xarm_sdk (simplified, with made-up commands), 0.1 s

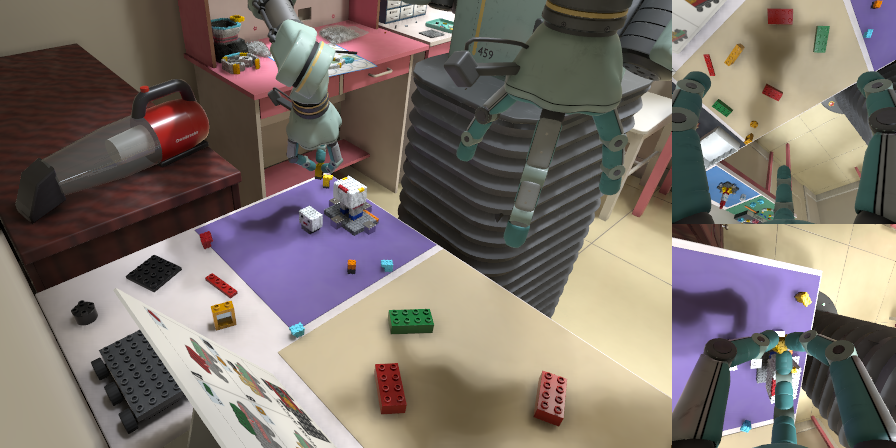R 418 -127 107, -29 -27 -92, -93 30 20, 11, tips 0 -15 147, 9 5 145, -13 8 147. L 471 324 321, 0 0 -100, 0 -100 0, 142, tips 0 82 147, 71 -41 147, -71 -41 147. Base. Camera 860 542 577, -47 -64 -61, -82 57 2
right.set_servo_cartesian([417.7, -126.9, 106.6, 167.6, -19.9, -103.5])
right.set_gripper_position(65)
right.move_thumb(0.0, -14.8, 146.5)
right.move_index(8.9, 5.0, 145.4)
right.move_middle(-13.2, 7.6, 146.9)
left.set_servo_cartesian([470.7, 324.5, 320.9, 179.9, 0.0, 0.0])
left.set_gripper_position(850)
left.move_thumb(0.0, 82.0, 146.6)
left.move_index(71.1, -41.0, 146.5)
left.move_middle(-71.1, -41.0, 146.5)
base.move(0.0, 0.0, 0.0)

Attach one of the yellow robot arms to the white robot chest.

right.set_servo_cartesian([410.9, -103.0, 125.9, 169.6, -21.2, -82.2])
right.set_gripper_position(0)
right.move_thumb(0.0, -12.3, 145.7)
right.move_index(8.4, 4.5, 145.1)
right.move_middle(-10.9, 4.1, 145.1)
left.set_servo_cartesian([470.9, 324.4, 320.8, 179.9, -0.1, 0.0])
